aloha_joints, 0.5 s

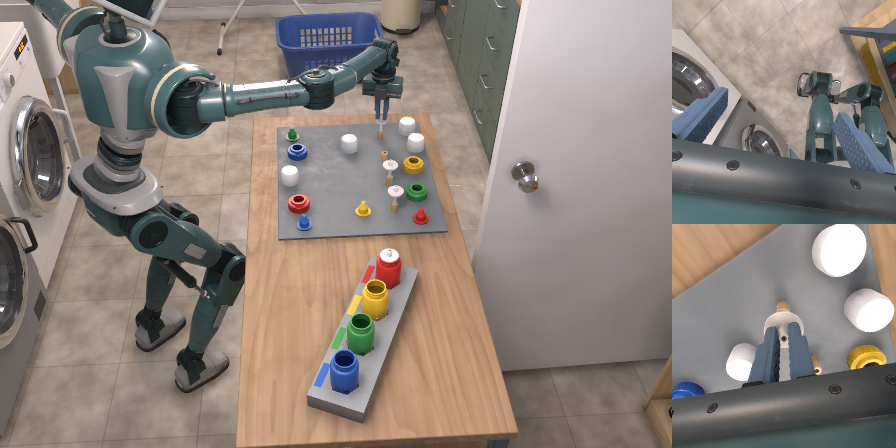R joints 90 36 -96 48 -87 86 -21, 606 -357 895, -1 -1 -100, 54 -84 1, 11. L joints 117 87 -83 126 -68 116 -136, 286 367 1077, 1 0 -100, 0 -100 0, 110. Torso joints 354. Base. Camera -681 -1454 2017, 52 52 -68, 71 -71 0
[2.041, 1.524, -1.454, 2.197, -1.186, 2.017, -2.378, 1.00, 1.565, 0.633, -1.670, 0.843, -1.518, 1.503, -0.367, 0.10, 0.354, 0.000, 0.000, 0.000]

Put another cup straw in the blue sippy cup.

[2.042, 1.524, -1.454, 2.197, -1.186, 2.017, -2.377, 1.00, 1.699, 0.615, -1.646, 0.806, -1.507, 1.657, -0.378, 0.07, 0.354, 0.000, 0.000, 0.000]
